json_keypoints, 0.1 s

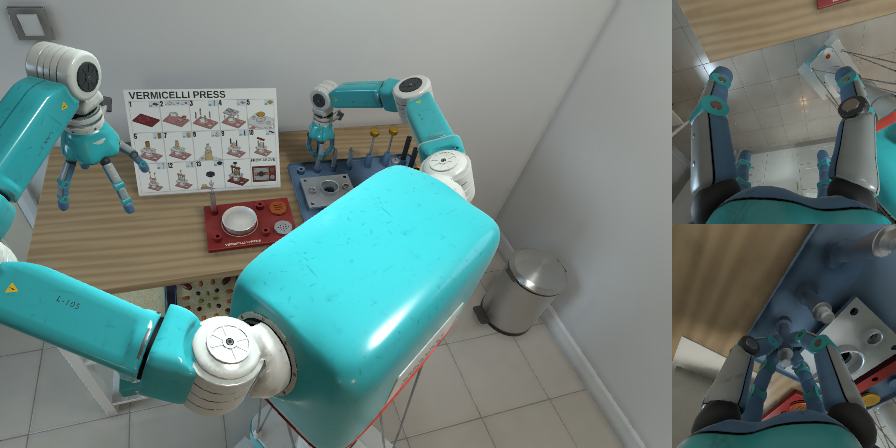R 539 -468 77, 0 0 -100, -74 67 0, 13, tips 0 -12 124, 14 0 124, 0 14 124, -12 0 125. L 449 207 410, 0 0 -100, 0 -100 0, 126, tips 0 73 123, 73 0 123, 0 -73 123, -73 0 123. Base. Camera -186 401 973, 39 -56 -73, -73 -67 12
{"right": {"points": [538.5, -467.3, 196.6, 550.8, -478.7, 76.7, 526.5, -456.7, 76.6], "thumb": [0.0, -11.8, 124.4], "index": [14.1, 0.0, 124.2], "middle": [0.0, 14.4, 124.3], "ring": [-12.2, 0.0, 125.0]}, "left": {"points": [448.8, 206.7, 529.5, 448.6, 133.6, 409.6, 448.6, 279.7, 409.5], "thumb": [0.0, 72.7, 123.1], "index": [72.8, 0.0, 123.1], "middle": [0.0, -72.8, 123.1], "ring": [-72.8, 0.0, 123.1]}, "base": [0.0, 0.0, 0.000]}

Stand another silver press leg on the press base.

{"right": {"points": [538.4, -467.5, 196.5, 545.9, -474.6, 76.5, 531.1, -461.2, 76.4], "thumb": [0.0, -4.7, 119.4], "index": [4.1, 0.0, 118.2], "middle": [0.0, 4.4, 118.3], "ring": [-0.2, 0.0, 118.0]}, "left": {"points": [448.8, 206.6, 529.5, 448.6, 133.5, 409.5, 448.6, 279.6, 409.5]}, "base": [0.2, 0.0, 0.000]}
